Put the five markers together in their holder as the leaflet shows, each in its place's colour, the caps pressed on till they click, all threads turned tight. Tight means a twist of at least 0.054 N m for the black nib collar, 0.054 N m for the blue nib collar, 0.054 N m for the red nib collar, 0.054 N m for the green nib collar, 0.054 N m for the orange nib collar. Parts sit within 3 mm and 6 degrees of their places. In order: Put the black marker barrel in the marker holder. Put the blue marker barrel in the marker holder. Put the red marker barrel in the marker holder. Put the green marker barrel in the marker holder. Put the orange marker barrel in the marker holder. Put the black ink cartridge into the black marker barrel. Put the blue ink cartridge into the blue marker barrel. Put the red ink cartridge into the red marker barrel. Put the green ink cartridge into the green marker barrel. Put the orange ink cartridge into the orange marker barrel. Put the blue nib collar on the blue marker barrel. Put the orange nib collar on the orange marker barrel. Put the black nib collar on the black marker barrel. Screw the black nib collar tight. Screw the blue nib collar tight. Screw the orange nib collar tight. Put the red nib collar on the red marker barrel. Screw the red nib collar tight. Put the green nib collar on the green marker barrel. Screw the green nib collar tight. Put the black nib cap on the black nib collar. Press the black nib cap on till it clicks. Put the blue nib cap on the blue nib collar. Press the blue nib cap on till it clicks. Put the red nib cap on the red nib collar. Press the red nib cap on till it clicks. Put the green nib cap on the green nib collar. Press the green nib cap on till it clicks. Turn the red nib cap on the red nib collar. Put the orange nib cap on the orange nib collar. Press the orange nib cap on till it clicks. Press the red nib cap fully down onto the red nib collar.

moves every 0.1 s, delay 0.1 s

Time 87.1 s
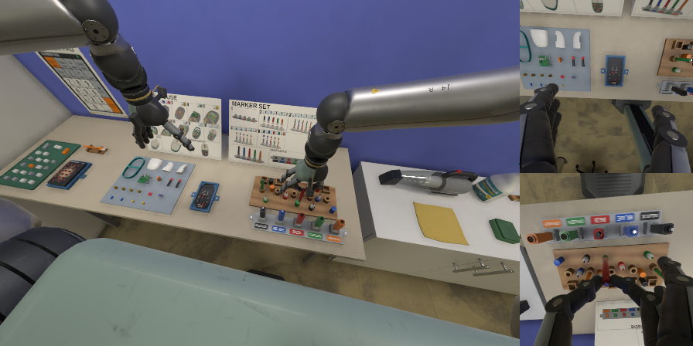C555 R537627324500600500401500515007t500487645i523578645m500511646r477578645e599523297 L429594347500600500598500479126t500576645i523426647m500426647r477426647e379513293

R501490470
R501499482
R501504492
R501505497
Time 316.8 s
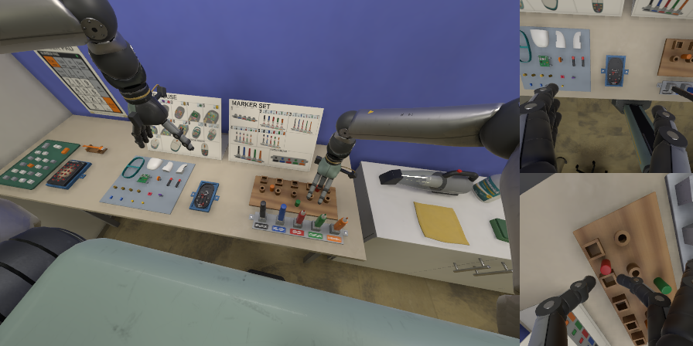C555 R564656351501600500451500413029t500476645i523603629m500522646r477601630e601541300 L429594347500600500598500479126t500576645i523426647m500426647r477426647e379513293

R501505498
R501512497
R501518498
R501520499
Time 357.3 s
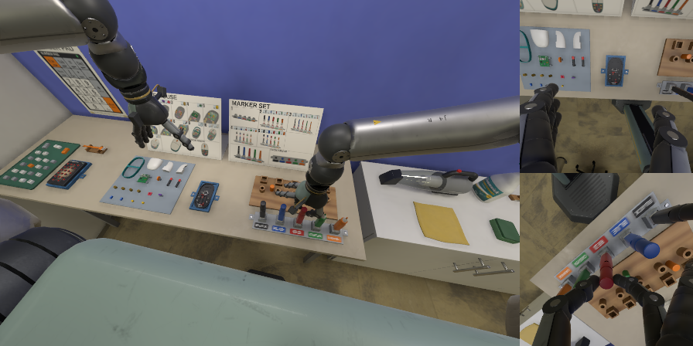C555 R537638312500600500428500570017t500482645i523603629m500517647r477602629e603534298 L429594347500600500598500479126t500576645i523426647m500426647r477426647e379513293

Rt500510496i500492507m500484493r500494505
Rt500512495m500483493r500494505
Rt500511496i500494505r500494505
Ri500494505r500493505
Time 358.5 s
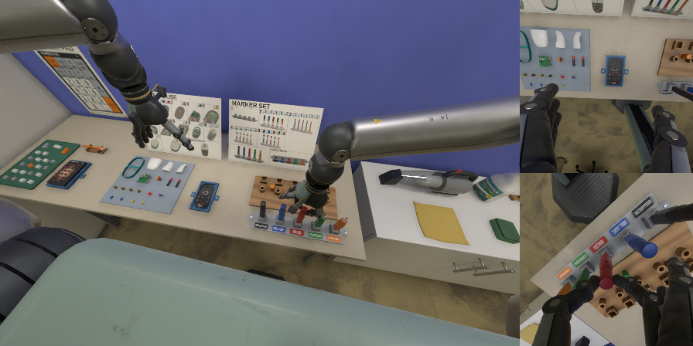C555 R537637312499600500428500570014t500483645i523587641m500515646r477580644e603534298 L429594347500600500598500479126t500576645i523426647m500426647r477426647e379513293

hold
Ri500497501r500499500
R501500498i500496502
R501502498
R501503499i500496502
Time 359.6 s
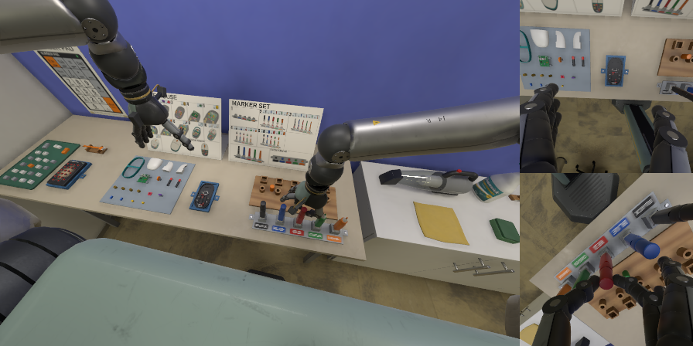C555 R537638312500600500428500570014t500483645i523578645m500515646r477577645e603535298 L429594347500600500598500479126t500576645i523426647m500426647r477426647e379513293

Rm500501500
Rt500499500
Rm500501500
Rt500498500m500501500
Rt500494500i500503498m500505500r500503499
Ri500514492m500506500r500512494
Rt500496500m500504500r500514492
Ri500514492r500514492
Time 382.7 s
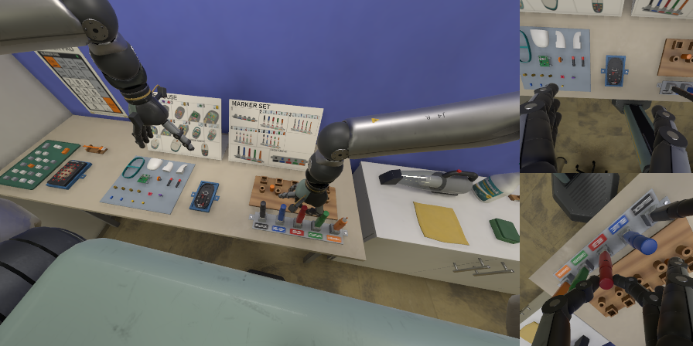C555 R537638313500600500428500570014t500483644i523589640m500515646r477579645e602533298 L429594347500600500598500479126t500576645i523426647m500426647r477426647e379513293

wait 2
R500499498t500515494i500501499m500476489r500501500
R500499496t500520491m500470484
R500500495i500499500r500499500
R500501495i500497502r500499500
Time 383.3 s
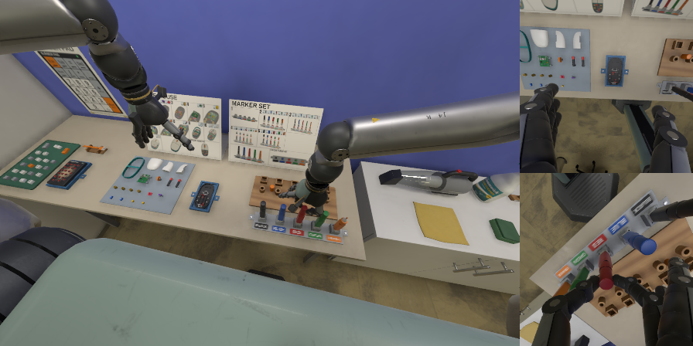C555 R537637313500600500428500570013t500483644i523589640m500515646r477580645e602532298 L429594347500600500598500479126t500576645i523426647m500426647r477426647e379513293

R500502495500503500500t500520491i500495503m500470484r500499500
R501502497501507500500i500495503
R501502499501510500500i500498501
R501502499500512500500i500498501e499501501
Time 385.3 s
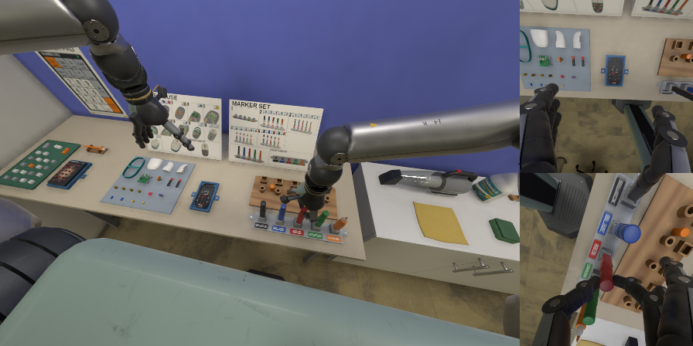C555 R537640312500600501471499596013t500484644i523579645m500514645r477578645e603536299 L429594348500600500598500479126t500576645i523426647m500426647r477426647e380513294

R501510498499506500500
R501509499499505500500
R501504499500503500500
hold
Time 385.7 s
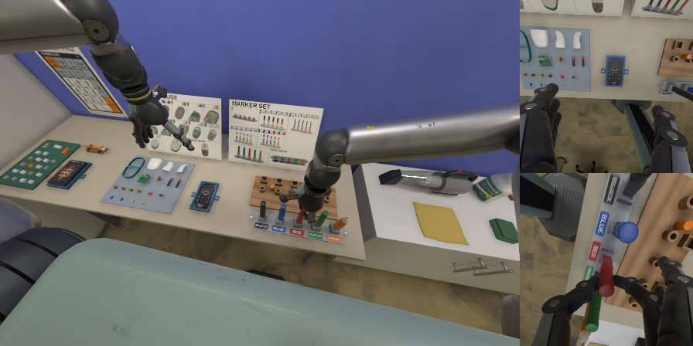C555 R537642312500600500479500598013t500484644i523577645m500514645r477578645e602538299 L429594347500600500598500479126t500576645i523426647m500426647r477426647e380513294

hold
hold
hold
R502502498
R504502498
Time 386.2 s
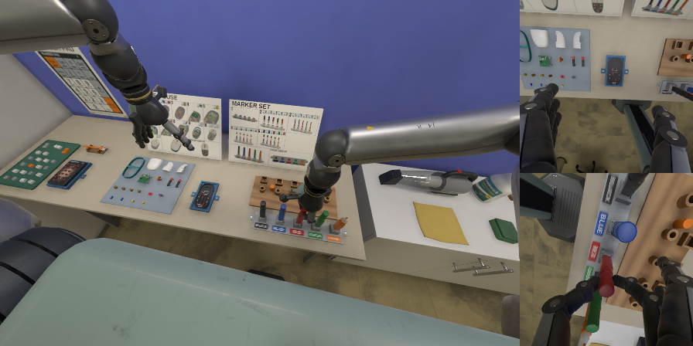C555 R537642312500600500480500598013t500484644i523577645m500514645r477578645e603538299 L429594347500600500598500479126t500576645i523426647m500426647r477426647e380513294

R505502498
R505502497e501498499
R505502497
R505502498
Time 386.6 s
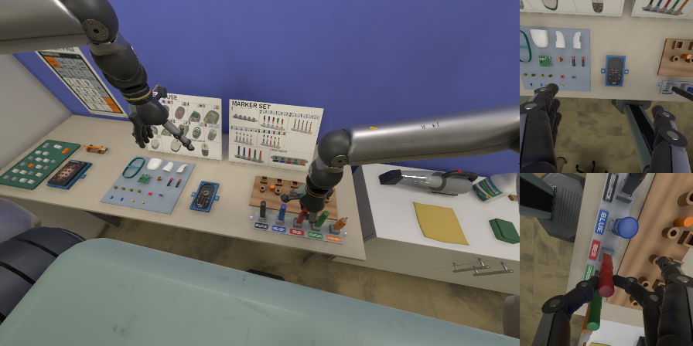C555 R538642312500600501480499598013t500484644i523577645m500514645r477578645e604538299 L429594347500600500598500479126t500576645i523426647m500426647r477426647e380513294

R504501498
R504500498
hold
R503499498
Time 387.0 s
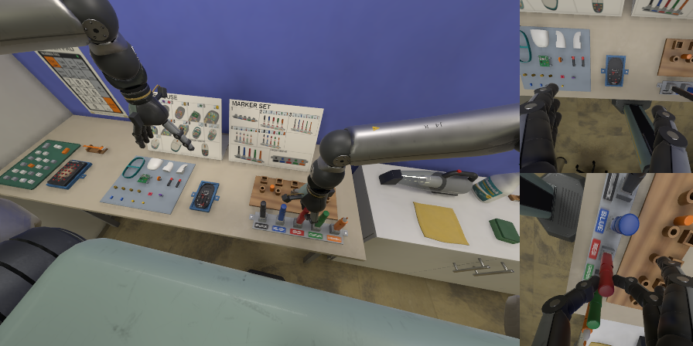C555 R539642312500600501480499598013t500484644i523577645m500514645r477578645e604537298 L429594347500600500598500479126t500576645i523426647m500426647r477426647e380513294

R503498498
R503497498
R502497498
R502496498
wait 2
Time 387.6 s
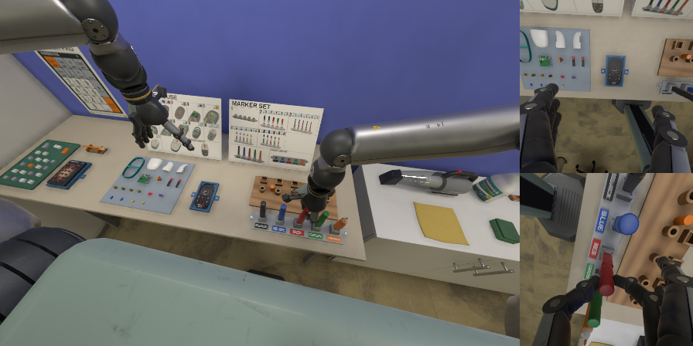C555 R539641311500600500480500598013t500484644i523577645m500515646r477578645e604537298 L429594347500600500598500479126t500576645i523426647m500426647r477426647e380513293

R501500498t500520491m500469484r500499500
R500502498t500517493m500473487
R497502499t500515494m500476489
R496503499t500511496m500482493
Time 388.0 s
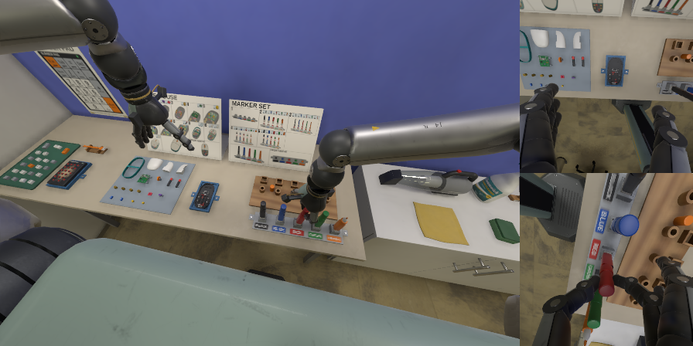C555 R538641312500600501480499598013t500484645i523577645m500515646r477577645e604537298 L429594347500600500598500479126t500576645i523426647m500426647r477426647e379513293

R497503499t500504499m500494498
Rt500500499m500500501
Rt500499500m500501500
hold
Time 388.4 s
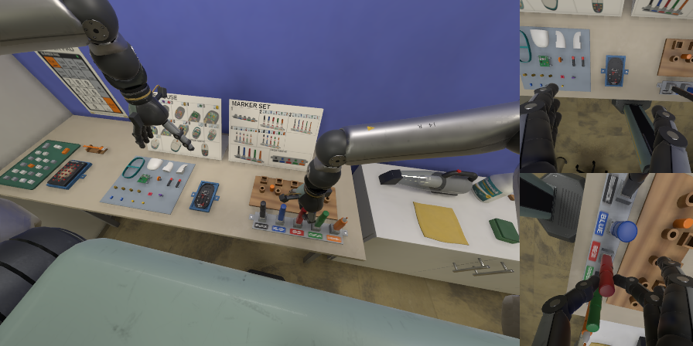C555 R537642312500600500480500598016t500482645i523577645m500517647r477577645e602538299 L429594347500600500598500479126t500576645i523426647m500426647r477426647e380513294

Rt500499500m500500499
Rt500497500i500502499m500502500r500502499
Rt500494500i500510495m500505500r500510496
Rt500494500i500514492m500505500r500513493
Rt500496500i500516490r500516490
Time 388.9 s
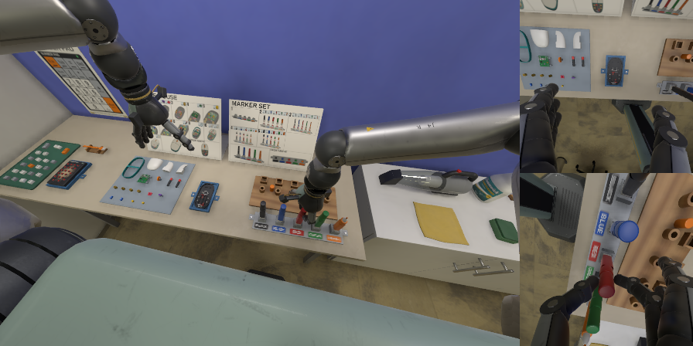C555 R537642312500600500480500598022t500479645i523580644m500519646r477580644e602538299 L429594347500600500598500479126t500576645i523426647m500426647r477426647e379513293

Ri500513491r500513491
Ri500510493r500512491
Ri500507494r500508494
Ri500505496
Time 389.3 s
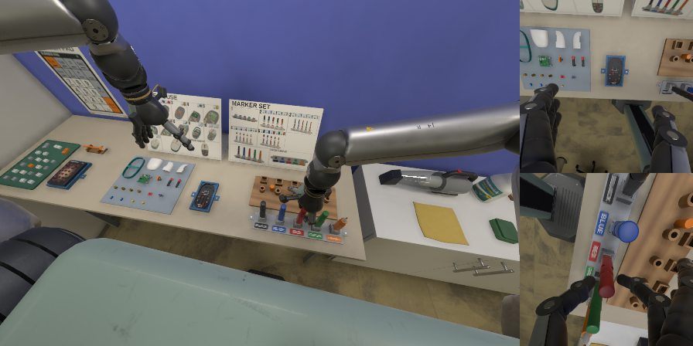C555 R537642312500600500480500598029t500476645i523597633m500523646r477597633e602538299 L429594347500600500598500479126t500576645i523426647m500426647r477426647e379513293

hold
R501498499r500501499
R501492499500499500500
R501483499500498500500
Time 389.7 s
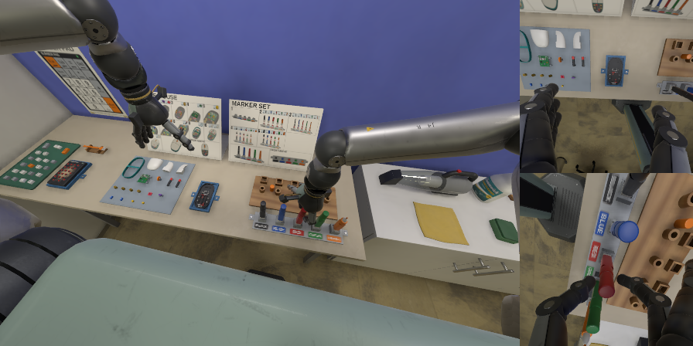C555 R537642312500600500480500598029t500476645i523602629m500523646r477602629e602537299 L429594347500600500598500479126t500576645i523426647m500426647r477426647e379513293

R500472501500496500500
R500467504500492500500
R501478511500482500500e497483497
R502492519500472500500e494489500
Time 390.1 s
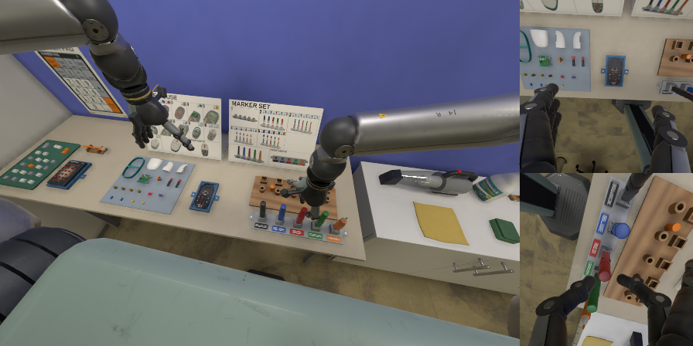C555 R537632313500600500473500596029t500476645i523602629m500523646r477603629e603531297 L429594347500600500598500479126t500576645i523426647m500426647r477426647e379513293

R501503522499466500500e491496504
R501508522500465500500e489501506
R501509522500465500500e488502507
R499509520500466500500e488501507
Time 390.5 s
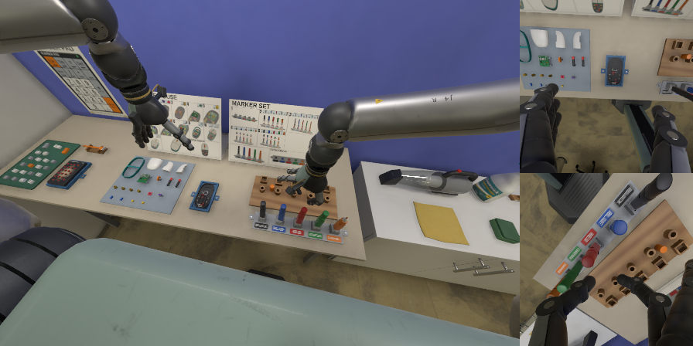C555 R537632322500600500433500574029t500476645i523602629m500523646r477603629e600528298 L429594347500600500598500479126t500576645i523426647m500426647r477426647e379513293

R497510519500466500500e485501508
R496510519501465500500e484502508
R495510518501465500500e485500507
R493510517500465501500
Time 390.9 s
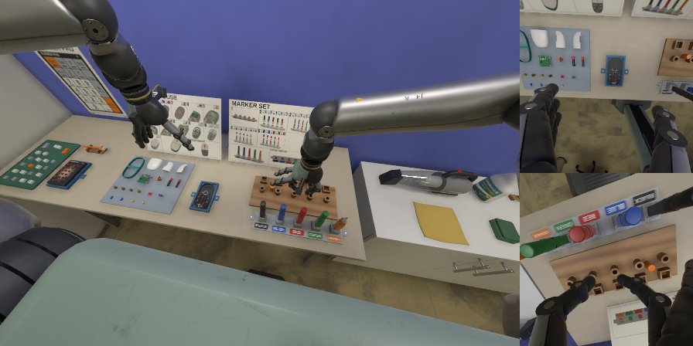C555 R536636331500600500405500531029t500476645i523602629m500523646r477603629e594529301 L429594347500600500598500479126t500576645i523426647m500426647r477426647e379513293

R491509516500466500500
R491509515500466500500
R489509514500465500500
R487509513501465500500e476499507
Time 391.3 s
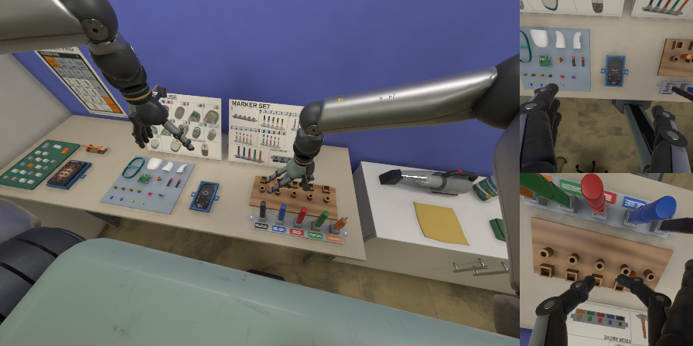C555 R532641338500600499402500480029t500476645i523602629m500523646r477603629e586529305 L429594347500600500598500479126t500576645i523426647m500426647r477426647e379513293

R485509512501466501500e474500507
R485509512500466500500e473500506
R484510511500465500500e474504506
R482510510500465500500e478511506
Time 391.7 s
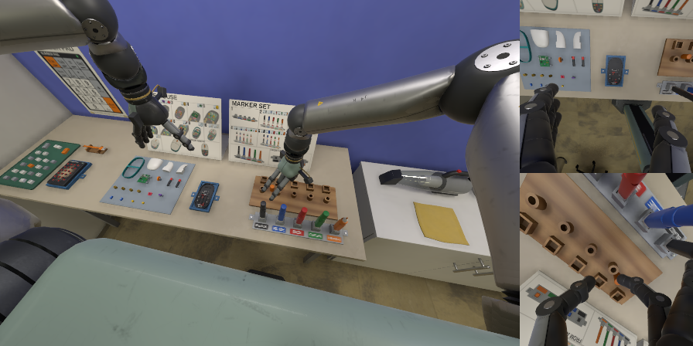C555 R525645344500600500425500434029t500476645i523602629m500523646r477603629e575529307 L429594347500600500598500479126t500576645i523426647m500426647r477426647e380513293

R481510509500466500500e477513506
R481511508500467500500e477514505
R483512507501472500500e481519505
R486512505501477501500e488521504
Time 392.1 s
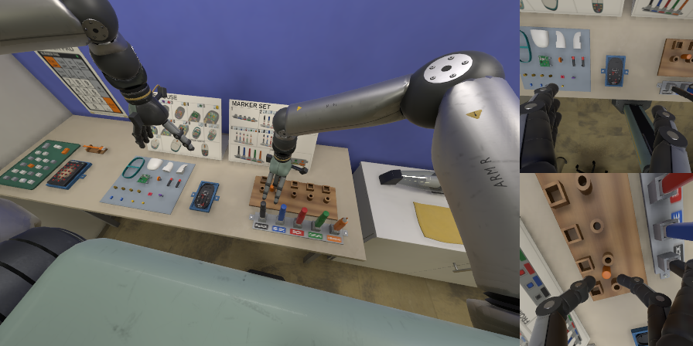C555 R517650349500600499468500405029t500476645i523602629m500523646r477603629e565534310 L429594347500600500598500479126t500576645i523426647m500426647r477426647e380513293

R493511503500485501500e491517503
R497509501500492500500e492510501
R499504500501497500500e495505501
hold
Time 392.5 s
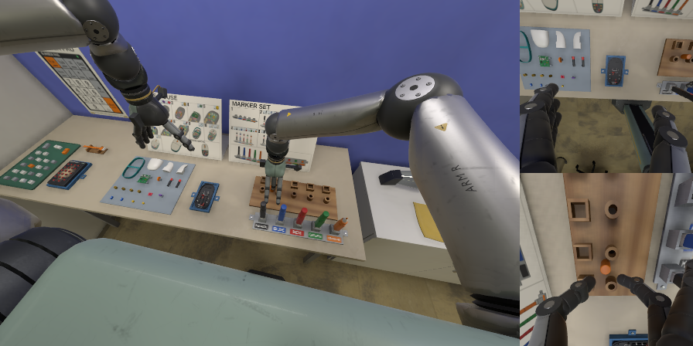C555 R513655351500600500492500400029t500476645i523602629m500523646r477603629e561540311 L429594347500600500598500479126t500576645i523426647m500426647r477426647e380512293

hold
R501501498500500500500
R501500499
R501505498
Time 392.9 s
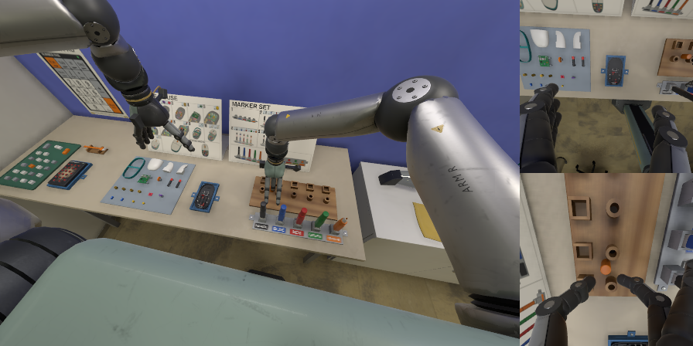C555 R513657351500600500493500400029t500476645i523602629m500523646r477603629e561541311 L429595347500600500598500479126t500576645i523426647m500426647r477426647e380513293

R501512498e499515501
R501518498e500524501
R501521498
R501518498
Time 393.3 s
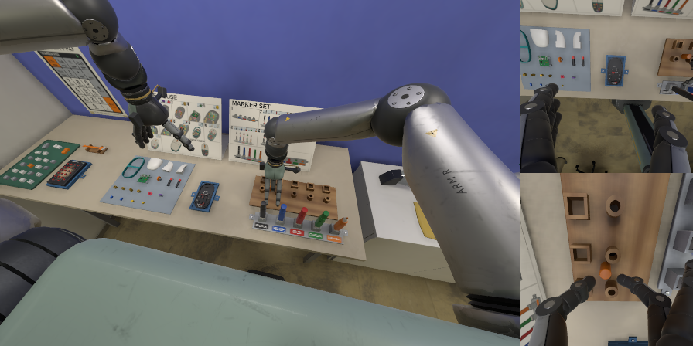C555 R513660351500600500492500400029t500476645i523602629m500523646r477603629e562545311 L429594347500600500598500479126t500576645i523426647m500426647r477426647e380513293

R501511498
R501505499
hold
hold
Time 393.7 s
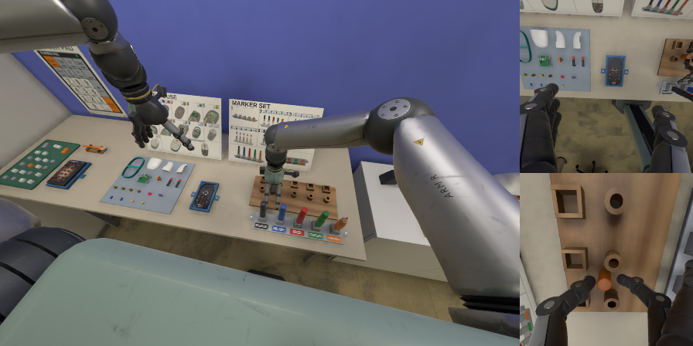C555 R513666351500600500492500400029t500476645i523602629m500523646r477603629e561550311 L429594347500600500598500479126t500576645i523426647m500426647r477426647e380513293

Rt500502500m500499500
Rt500505500m500496500
hold
Rt500505500m500496500
Rt500505500m500496500
